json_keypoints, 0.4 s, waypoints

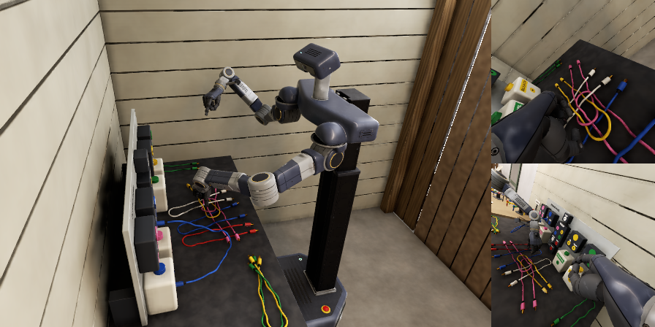R 407 -429 332, 12 32 -94, 76 57 30, 0, tips 33 78 94, 29 110 121, 6 41 64, -10 38 59, -22 37 54. L 509 -25 77, 0 0 -100, 2 100 0, 13, tips 17 -27 106, 17 -67 108, 6 -43 75, -10 -40 66, -21 -39 60. Base. Camera 652 1220 1014, -22 -83 -51, -97 24 2
{"right": {"points": [392.8, -468.1, 444.5, 399.4, -434.9, 328.9, 414.7, -423.4, 334.9], "thumb": [32.6, 78.3, 94.3], "index": [29.1, 109.7, 121.4], "middle": [5.7, 40.6, 63.7], "ring": [-9.8, 37.9, 58.7], "little": [-22.1, 37.3, 54.3]}, "left": {"points": [509.5, -24.7, 196.7, 509.7, -8.3, 76.7, 508.9, -41.2, 76.8], "thumb": [17.3, -27.3, 106.1], "index": [17.3, -67.2, 107.8], "middle": [6.3, -43.2, 74.6], "ring": [-9.8, -40.3, 65.8], "little": [-21.5, -39.2, 59.9]}, "base": [0.0, 0.0, 0.000]}

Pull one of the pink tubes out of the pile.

{"right": {"points": [392.4, -467.7, 445.0, 398.9, -434.6, 329.5, 414.2, -423.1, 335.3], "thumb": [32.5, 78.6, 94.9], "middle": [5.7, 40.6, 63.6], "little": [-22.0, 37.3, 54.2]}, "left": {"points": [545.9, -34.7, 183.9, 547.1, -19.0, 63.8, 544.9, -51.6, 64.0], "thumb": [17.2, -27.1, 106.0], "index": [17.2, -67.7, 108.5], "middle": [6.6, -42.6, 73.9], "ring": [-9.8, -40.4, 65.6], "little": [-21.1, -39.2, 59.5]}, "base": [-0.2, 0.0, 0.000]}
